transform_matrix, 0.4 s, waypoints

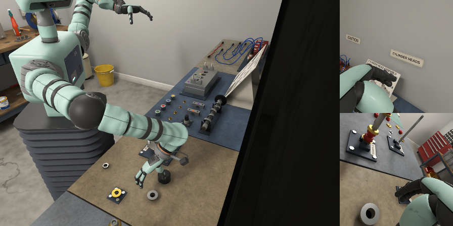R 417 -420 75, 3 -1 -100, -95 -33 -2, 74, tips 13 -4 104, 17 82 105, 3 83 105. L 377 156 499, 44 -73 -52, -89 -45 -11, 81, tips 13 10 103, 18 -89 104, 3 -89 105. Base. Camera 458 -918 727, 4 82 -58, 100 -5 0
right matrix: 0.325 -0.945 0.028 0.417 -0.945 -0.326 -0.015 -0.420 0.023 -0.021 -1.000 0.075; gripper: 0.074; thumb: 0.013 -0.004 0.104; index: 0.017 0.082 0.105; middle: 0.003 0.083 0.105
left matrix: 0.149 -0.885 0.440 0.377 -0.508 -0.451 -0.734 0.156 0.849 -0.114 -0.517 0.499; gripper: 0.081; thumb: 0.013 0.010 0.103; index: 0.018 -0.089 0.104; middle: 0.003 -0.089 0.105
base: 0.000 0.000 0.000

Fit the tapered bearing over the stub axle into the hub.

right matrix: 0.293 -0.956 0.007 0.415 -0.956 -0.292 0.003 -0.437 -0.001 -0.007 -1.000 0.064
left matrix: 0.150 -0.885 0.440 0.377 -0.507 -0.451 -0.734 0.157 0.849 -0.113 -0.517 0.499
